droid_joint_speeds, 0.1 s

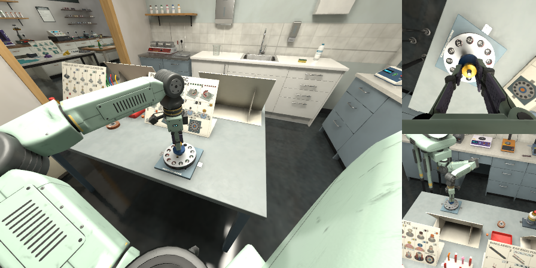R joints -33 112 77 111 65 94 -148, 611 -196 105, 0 0 -100, 92 -38 0, 28. Torso joints 613. Base. Head -34 40. Camera 226 -48 492, 63 -43 -64, -56 -83 0

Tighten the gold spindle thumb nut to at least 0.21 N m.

[0.07, -0.26, -0.17, 0.00, 0.18, 0.25, 2.07, 1.00, 0.000, 0.000, 0.000, 0.00, 0.00, 0.00]
